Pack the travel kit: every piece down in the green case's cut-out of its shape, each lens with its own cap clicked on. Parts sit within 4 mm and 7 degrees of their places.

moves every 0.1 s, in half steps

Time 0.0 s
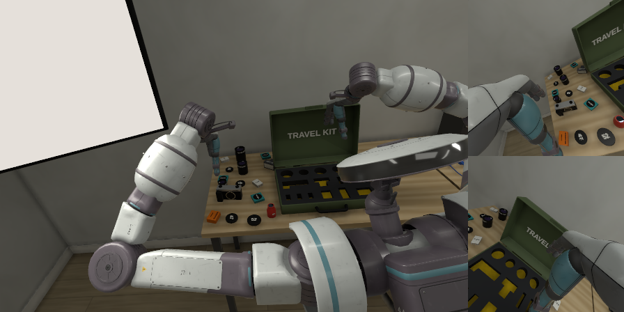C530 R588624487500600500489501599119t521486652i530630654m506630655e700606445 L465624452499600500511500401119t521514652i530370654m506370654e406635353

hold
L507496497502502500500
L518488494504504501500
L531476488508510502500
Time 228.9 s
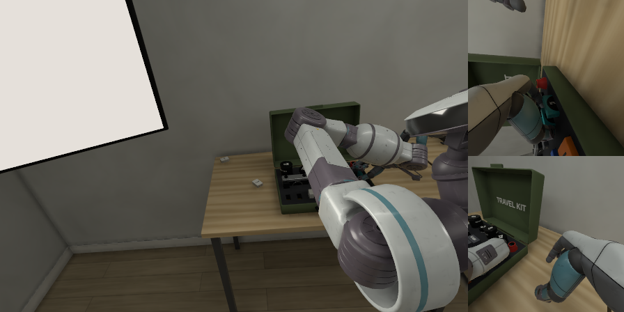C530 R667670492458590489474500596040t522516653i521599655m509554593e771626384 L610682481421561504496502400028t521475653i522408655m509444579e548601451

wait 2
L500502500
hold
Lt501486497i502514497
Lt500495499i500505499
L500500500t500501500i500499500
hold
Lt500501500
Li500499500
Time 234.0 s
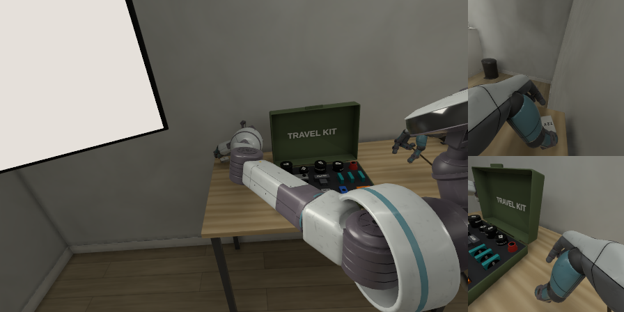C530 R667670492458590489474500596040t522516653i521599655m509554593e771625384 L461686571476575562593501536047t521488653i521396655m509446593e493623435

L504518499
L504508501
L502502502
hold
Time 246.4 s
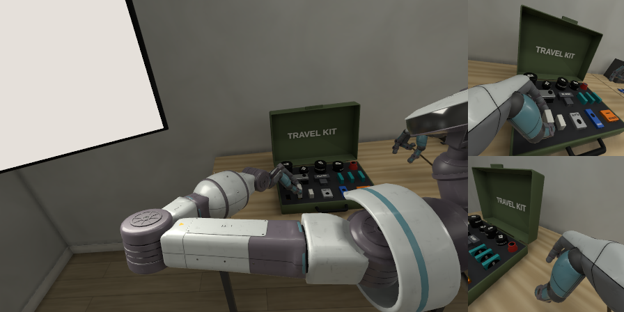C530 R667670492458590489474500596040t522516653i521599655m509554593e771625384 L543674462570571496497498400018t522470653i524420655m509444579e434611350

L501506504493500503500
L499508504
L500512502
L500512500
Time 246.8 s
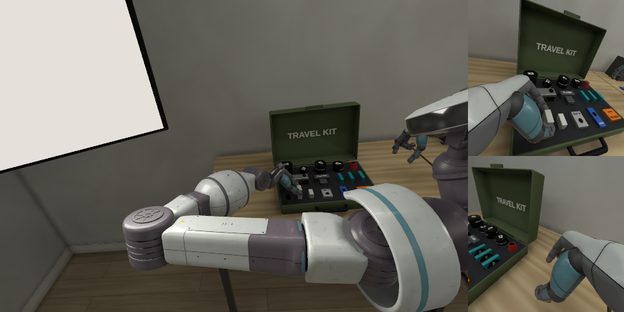C530 R667670492458590489474500596040t522516653i521599655m509554593e771625384 L544676463569572495497496400018t522470653i524420655m509444579e435611352

L500510500
hold
L500502498
hold
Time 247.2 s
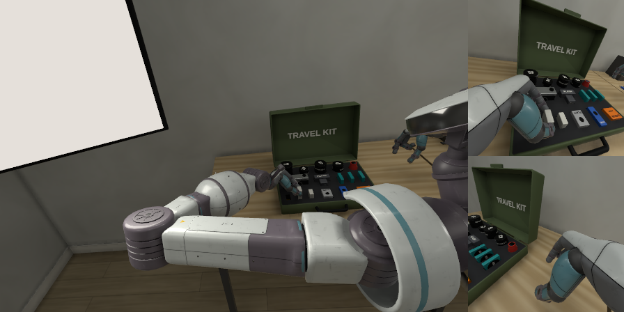C530 R667670492458590489474500596040t522516653i521599655m509554593e771625384 L544677463569572495497496400018t522470653i524420655m509444579e435611352

hold
L500506500
L500512500
L500520500
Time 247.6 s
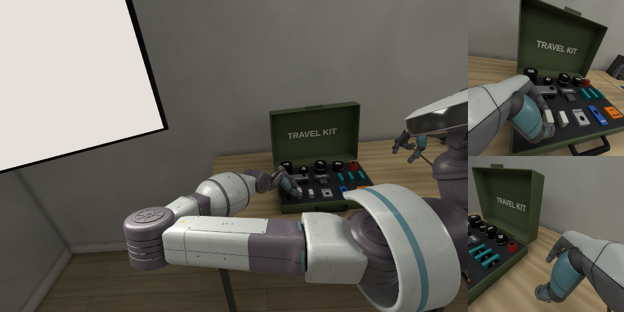C530 R667670492458590489474500596040t522516653i521599655m509554593e771625384 L544679462569572495497496400018t522470653i524420655m509444579e435611352

L500524500
L500518500
L500510500
hold
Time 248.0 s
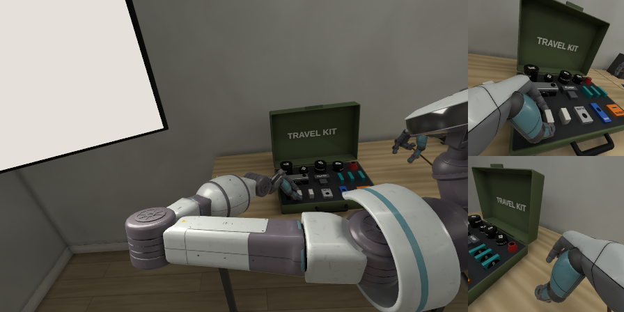C530 R667670492458590489474500596040t522516653i521599655m509554593e771625384 L544682463569572495497496400018t522470653i524420654m509444579e435612353

hold
Lt500494499i501506499
Lt500498500i500502500
L500498500t500501500i500499500
hold
Lt500501500i500499500
Lt500501500i500499500
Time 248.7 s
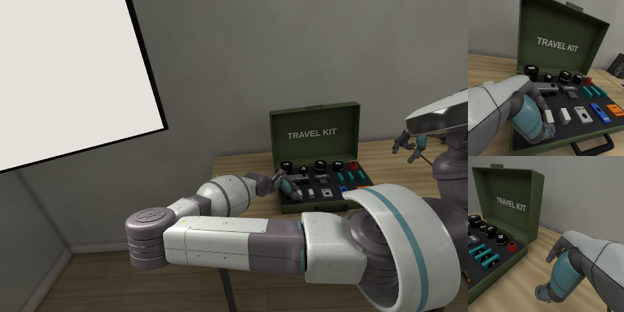C530 R667670492458590489474500596040t522516653i521599655m509554593e771625384 L544682463569572495497496400020t522472653i523418655m509444579e435612353

Lt500503500i499497500
L500498500t500507500i499491500m500501504
L500486500t500510500i499488500m500500507
L500472502i499489500m500500507
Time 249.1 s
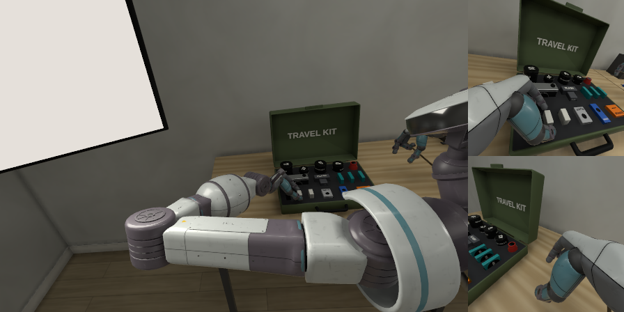C530 R667670492458590489474500596040t522516653i521599655m509554593e771625384 L544681463569572495497496400030t522477653i522410655m509445582e435612353

L498460502t499504501m500500508
L497450503500502502500t499500501m500500506
L489440514501508506500t500499500m500501506e501478504
L477438530503518513500
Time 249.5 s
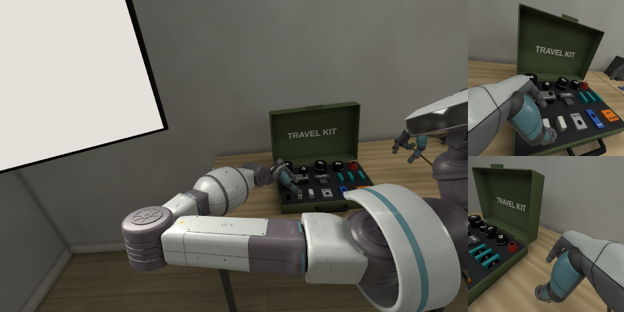C530 R667670492458590489474500596040t522516653i521599655m509554593e771625384 L542670464567574493494496400036t521481654i522404655m509445591e435609352

L460452553505530524500
L448474569507542532500
L440496577511548535500
L438512577513548534500e524488585
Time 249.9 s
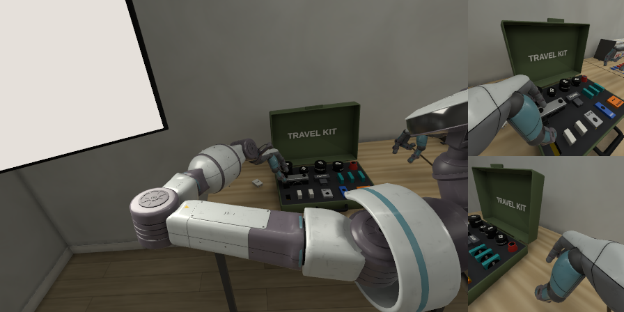C530 R667670492458590489474500596040t522516653i521599655m509554593e771625384 L531664477546587482467498406035t522481653i522404655m509446592e438606365

L439522575517548532500e528492580
L437526572521548533500e526498569
L438534570524548530500e525508563
L438538568527546528500e523514554
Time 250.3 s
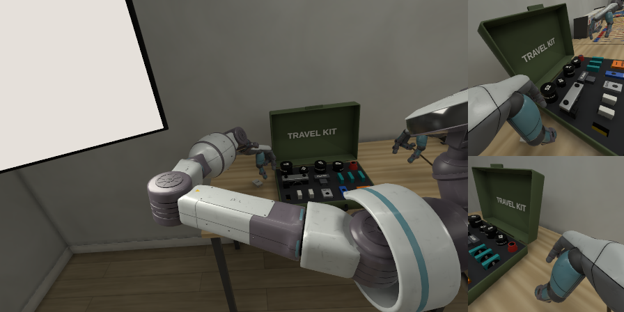C530 R667670492458590489474500596040t522516653i521599655m509554593e771625384 L516670493519597484435500424035t522481653i522404655m509446592e444606381

L441546563527542524500e519520543
L447550556524538520500
L463552537517528514500
L479550522512516509500
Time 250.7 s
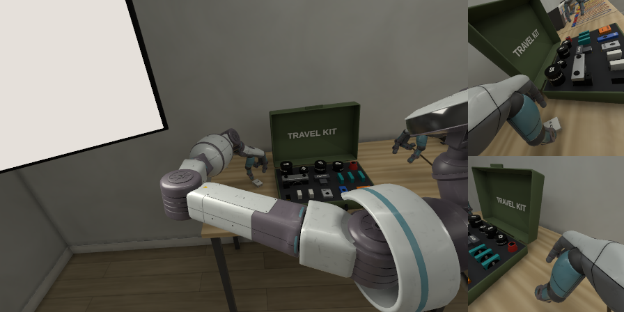C530 R667670492458590489474500596040t522516653i521599655m509554593e771625384 L504681506503600498417501445035t522481653i522404655m509446592e448611389

L490538508
L498524502
L500512500
L500506500
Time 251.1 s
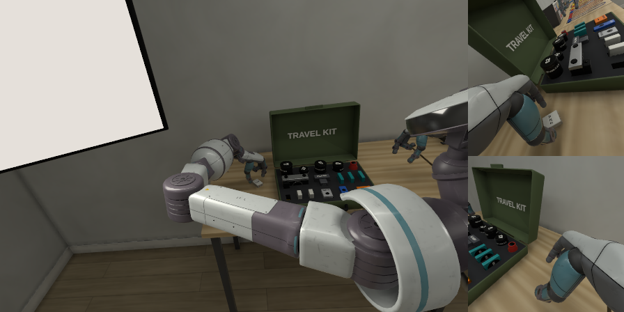C530 R667670492458590489474500596040t522516653i521599655m509554593e771625384 L503687507501600501415501447035t522481653i522404655m509446592e448614390

hold
hold
hold
L500512500t500497500i500504500e503498507
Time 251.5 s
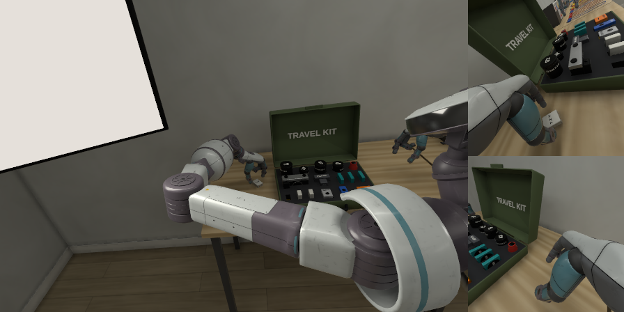C530 R667670492458590489474500596040t522516653i521599655m509554593e771625384 L503688507501600501415501447035t522481653i522404655m509446592e448614390

L500522500500502500500t500495500i500505500
L500526500i500505500
L500524500t499496500i500505500
L500518500t499496500i500505500
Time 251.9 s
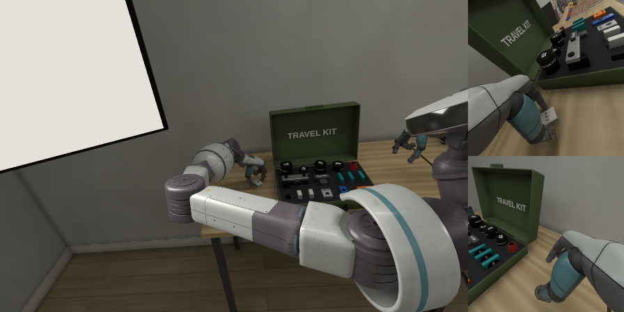C530 R667670492458590489474500596040t522516653i521599655m509554593e771625384 L503693507501600501415501448027t521476653i522410655m509446592e449616391

L500510500i501505500
Lt500496500i501506500
Lt500496500i500505500
Lt500496500i500505500
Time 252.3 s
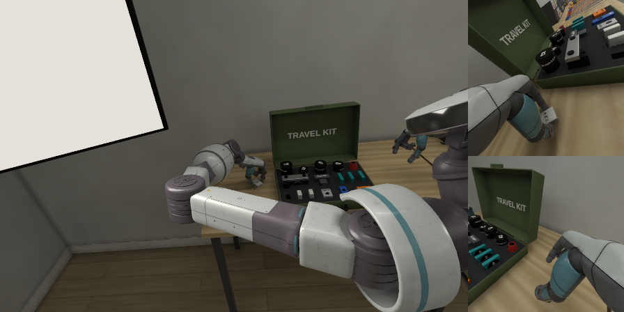C530 R667670492458590489474500596040t522516653i521599655m509554593e771625384 L503694507501600501415501448020t521471653i523417655m509446592e449616391

Lt500496500i500505500
Lt500496500i501506500
Lt500497499i500504499
Lt501491498i502509497m500500497
L500500500t501485496i502515495m500501496
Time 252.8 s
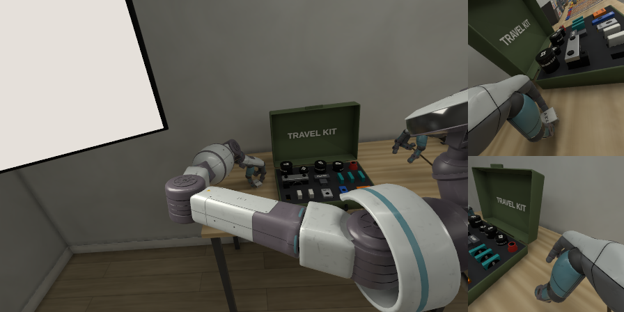C530 R667670492458590489474500596040t522516653i521599655m509554593e771625384 L503694507501600501415501448017t521470653i523420655m509446592e449616391

L500492498t501483496
L499484494500496500500i502515496m500500496
L500480482500484500500m500500496
L501480469500472500500t502484497m500500496
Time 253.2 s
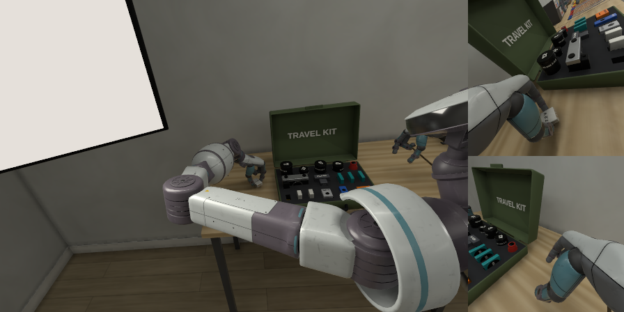C530 R667670492458590489474500596040t522516653i521599655m509554593e771625384 L503691505501600500418501443016t521469653i523420655m509446587e447615388

L503486458500464500500m500500496e473470445
L502496451500458500500e474466441
L503504449500456500500m500500496e477476444
L504506454500458500500
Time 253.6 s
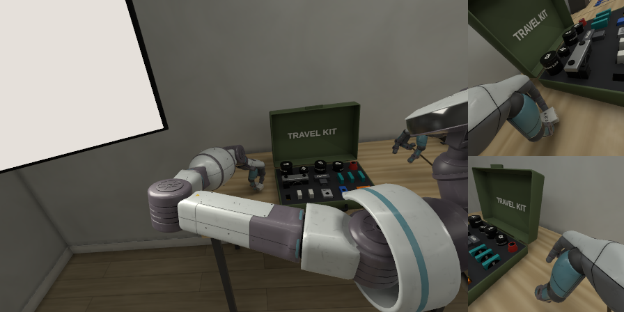C530 R667670492457590489474500596040t522516653i521599655m509554593e771625384 L504690495500600500439500421015t521468653i523420655m509446582e441609376

L505508460500466500500m500499497
L503510468500472498500
L500514480500480498500
L501518488500490500500
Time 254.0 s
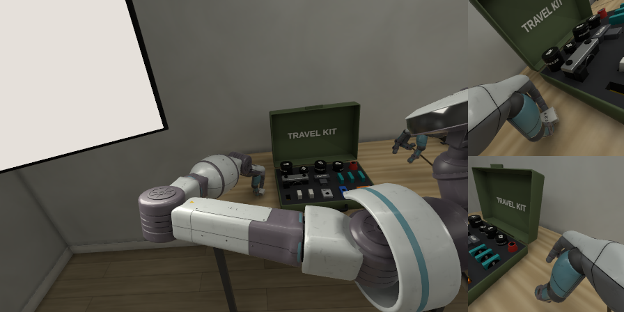C530 R667670492457590489474500596040t522516653i521599655m509554593e771625384 L504692488501600501457501410016t521468653i523420655m509445580e439608368

L501514494500496502500
L500506498500498500500
L500502498500498500500
hold
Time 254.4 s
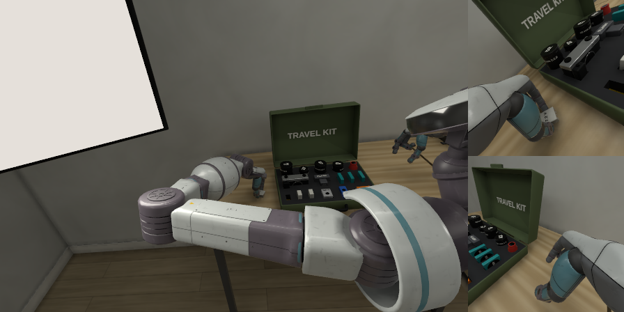C530 R667670492458590489474500596040t522516653i521599655m509554593e771625384 L504694487500600501460501408016t521468653i523420655m509445580e439609368

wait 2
Lt501492498i501508498
Lt500499500i500501500
L500500500t500501500i500499500
hold
Lt500501500i500499500
L500498500t500501500
L498486502499500496500t500505500i499495500m500500501
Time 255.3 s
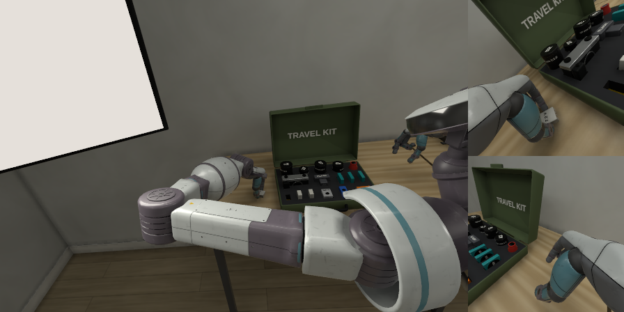C530 R667670492458590489474500596040t522516653i521599655m509554593e771625384 L504694487500600501460501408020t521471653i523417655m509445580e439609368

L495474503496500491500t501509500i499489500m500501506
L487474505490500479500t501510500i499488500m500500507
L482480508484500468500i499491500m500500507
L475490511482498459500t500503500m499500507
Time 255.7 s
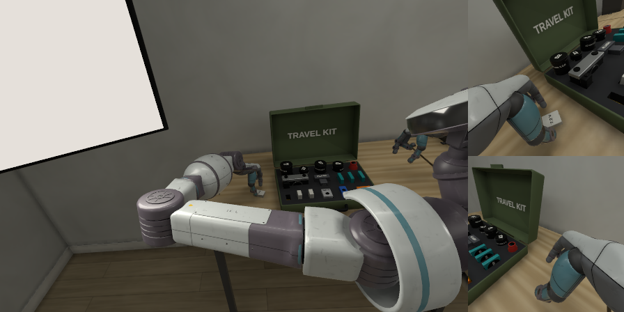C530 R667670492458590489474500596040t522516653i521599655m509554593e771625384 L502688488518598492460500408035t521480653i522405655m509445587e438609367

L473496512481498455500m499500506e502524509
L473498512480500451500e505530515
L475498513480500449500m500500502e509538526
L479502510481498455500
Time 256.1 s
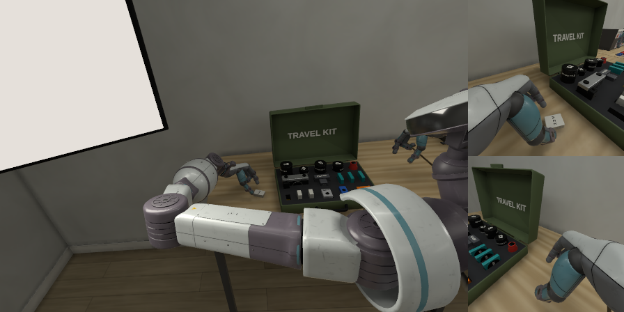C530 R667670492458590489474500596040t522516653i521599655m509554593e771625384 L498687490551583479460501408036t521481653i521404655m508446592e439616370

L482506506485498464500m500500501
L489508504489500475500
L493508503493500484500
L498504502496500491500e503520503
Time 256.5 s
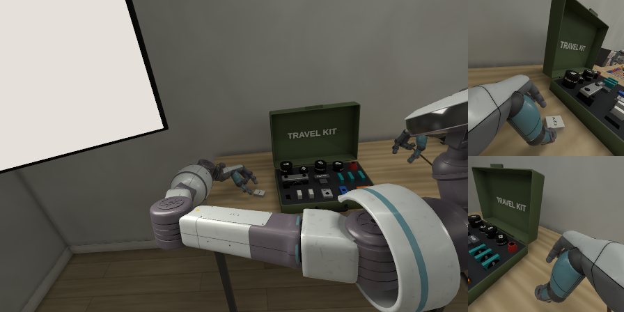C530 R667670492458590489474500596040t522516653i521599655m509554593e771625384 L496688491565571473461501408036t521481653i521404655m508446593e441622374

L500504500
L500502500
hold
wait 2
L502506498500502500500t500496500i500504500
